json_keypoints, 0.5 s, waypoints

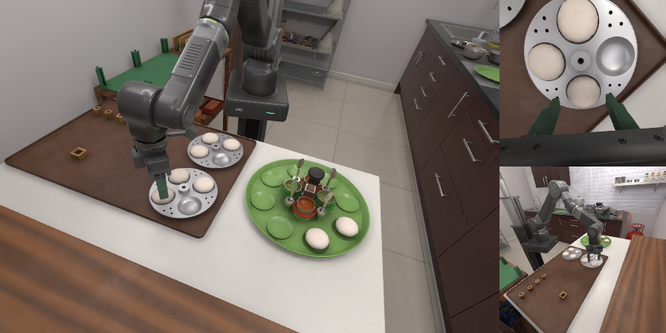R 651 -239 63, 0 0 -100, 88 47 0, 66. Base. Camera 1092 -43 552, -74 4 -67, -4 99 10
{"arm": {"points": [650.9, -240.0, 182.9, 613.4, -259.7, 62.8, 688.8, -219.1, 63.0]}, "base": [0.0, 0.0, 0.000]}

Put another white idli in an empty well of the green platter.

{"arm": {"points": [651.3, -237.9, 149.3, 613.8, -258.0, 29.2, 689.1, -217.2, 29.4]}}
